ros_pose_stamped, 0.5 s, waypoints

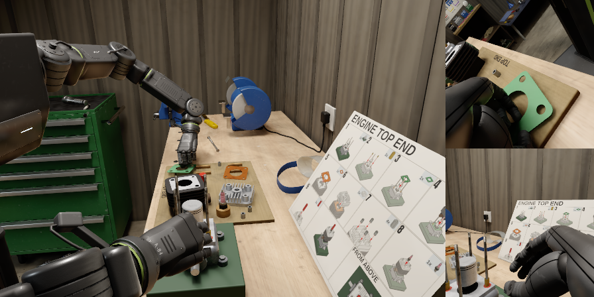R 481 -97 175, -18 76 -63, 79 49 36, 11, tips 13 27 105, 18 51 105, 3 51 105, -10 52 102, -23 53 92. L 302 503 14, 3 1 -100, 2 100 1, 7, tips 14 -25 90, 15 -51 91, 5 -37 61, -8 -34 54, -18 -33 49. Base. Camera 625 -479 462, -18 92 -35, 98 18 -4
right_pose: {position: {x: 0.4814, y: -0.0971, z: 0.1751}, orientation: {x: -0.373, y: -0.821, z: -0.341, w: 0.265}}
right_gripper: {position: 0.0108}
right_thumb: {thumb_x: 0.0127, thumb_y: 0.0274, thumb_z: 0.1045}
right_index: {index_x: 0.0176, index_y: 0.0509, index_z: 0.1054}
right_middle: {middle_x: 0.0034, middle_y: 0.0508, middle_z: 0.1051}
right_ring: {ring_x: -0.0104, ring_y: 0.0515, ring_z: 0.1024}
right_little: {little_x: -0.0232, little_y: 0.0531, little_z: 0.0916}
left_pose: {position: {x: 0.3018, y: 0.5031, z: 0.0135}, orientation: {x: 0.011, y: 1.000, z: 0.004, w: 0.013}}
left_gripper: {position: 0.0067}
left_thumb: {thumb_x: 0.0145, thumb_y: -0.0245, thumb_z: 0.0901}
left_index: {index_x: 0.0150, index_y: -0.0510, index_z: 0.0911}
left_middle: {middle_x: 0.0054, middle_y: -0.0368, middle_z: 0.0609}
left_ring: {ring_x: -0.0084, ring_y: -0.0340, ring_z: 0.0544}
left_little: {little_x: -0.0181, little_y: -0.0330, little_z: 0.0489}
base: {forward: 0.0000, left: 0.0000, turn_left: 0.000}

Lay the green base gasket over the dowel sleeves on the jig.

right_pose: {position: {x: 0.4816, y: -0.0970, z: 0.1751}, orientation: {x: -0.373, y: -0.821, z: -0.342, w: 0.265}}
right_index: {index_x: 0.0176, index_y: 0.0515, index_z: 0.1058}
right_middle: {middle_x: 0.0034, middle_y: 0.0509, middle_z: 0.1052}
right_ring: {ring_x: -0.0105, ring_y: 0.0514, ring_z: 0.1024}
right_little: {little_x: -0.0231, little_y: 0.0536, little_z: 0.0917}
left_pose: {position: {x: 0.3018, y: 0.5030, z: 0.0133}, orientation: {x: 0.011, y: 1.000, z: 0.004, w: 0.013}}
left_gripper: {position: 0.0000}
left_thumb: {thumb_x: 0.0154, thumb_y: -0.0280, thumb_z: 0.0890}
left_index: {index_x: 0.0160, index_y: -0.0470, index_z: 0.0903}
left_middle: {middle_x: 0.0054, middle_y: -0.0368, middle_z: 0.0548}
left_ring: {ring_x: -0.0082, ring_y: -0.0338, ring_z: 0.0492}
left_little: {little_x: -0.0178, little_y: -0.0341, little_z: 0.0441}
